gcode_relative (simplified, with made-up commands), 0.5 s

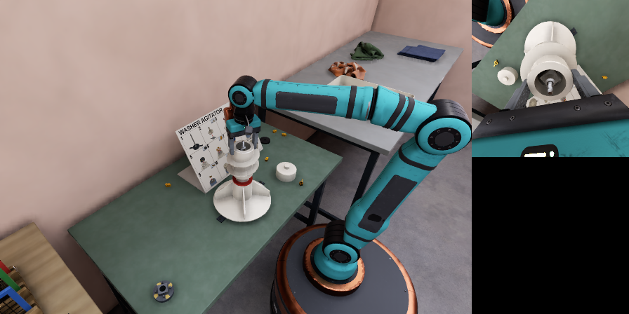R 477 105 284, 0 0 -100, 54 84 0, 79. Base. Camera 28 799 921, 44 -63 -64, -82 -57 0

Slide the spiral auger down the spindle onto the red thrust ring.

G91 G1 X-0.6 Y-0.2 Z-19.1 A0.0 B0.0 C0.0 S68.9
